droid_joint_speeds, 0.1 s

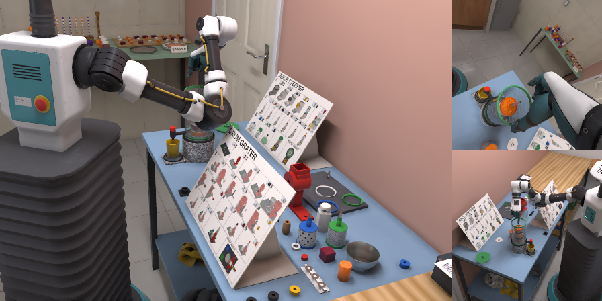R joints 40 49 113 88 -106 -21, 453 -311 321, 0 0 -100, 50 87 0, 70, tips 15 -12 123, 15 101 125, 6 44 75, -10 40 66, -21 39 59. Torso joints 331. Base. Camera -1059 -759 822, 87 19 -45, 24 -97 4

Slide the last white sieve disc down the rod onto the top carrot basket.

[0.16, -0.22, -0.23, -0.30, -0.15, -0.14, 0.33, -0.002, 0.046, 0.011, -0.004, -0.093, 0.014, 0.000, 0.000, 0.000, 0.000, 0.000, 0.000, 0.000, 0.000, 0.000, 0.000, 0.000, 0.000, 0.00]
